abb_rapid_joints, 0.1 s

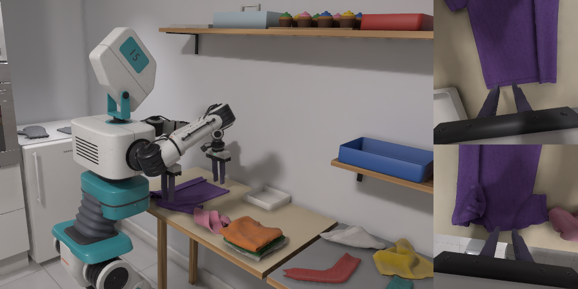R joints 116 13 -116 126 -79 60 105, 280 -34 833, 0 0 -100, -1 -100 0, 34. L joints 90 -13 -100 31 95 -80 43, 608 -35 829, 10 -1 -99, 1 100 0, 35. Torso joints 288. Base. Camera -647 -1195 1514, 70 66 -28, 69 -72 4
T_ROB_R: MoveAbsJ [115.7,12.8,-115.7,126.5,-79.3,60.2,105.5], vmax, fine, tool0;
T_ROB_R: g_MoveTo 34.2;
T_ROB_L: MoveAbsJ [90.2,-12.6,-100.3,30.6,95.2,-80.3,42.7], vmax, fine, tool0;
T_ROB_L: g_MoveTo 34.9;
Set_torso [288.1];
Set_base [0.0,0.0,0.0];

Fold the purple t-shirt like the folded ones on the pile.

T_ROB_R: MoveAbsJ [114.9,11.9,-116.3,125.9,-80.3,59.6,106.1], vmax, fine, tool0;
T_ROB_L: MoveAbsJ [89.4,-12.8,-100.4,30.2,94.7,-79.7,42.7], vmax, fine, tool0;
Set_base [0.0,0.1,0.0];
